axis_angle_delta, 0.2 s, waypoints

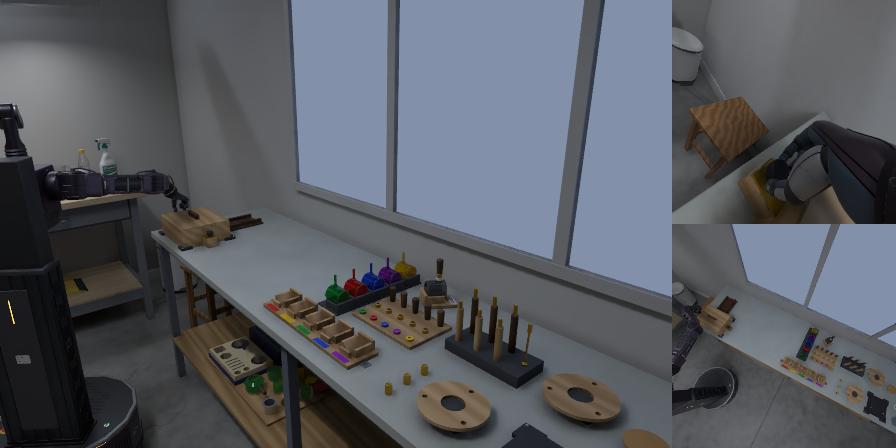R 647 -355 72, 0 0 -100, 82 -57 0, 14, tips 13 20 104, 13 57 105, 6 37 59, -8 35 52, -18 34 47. Base. Camera -1639 -1030 732, 95 -3 -31, -4 -100 -2

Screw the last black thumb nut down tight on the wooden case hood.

position: 0.0 0.0 0.0; rotation: 0.19 0.67 -0.72 0.1; gripper: 1.9; thumb: -0.2 -0.3 0.0; index: 0.1 0.4 0.0; middle: 0.0 0.0 0.0; ring: 0.0 0.0 -0.1; little: 0.0 0.0 0.0
base: 0.0 0.0 0.0
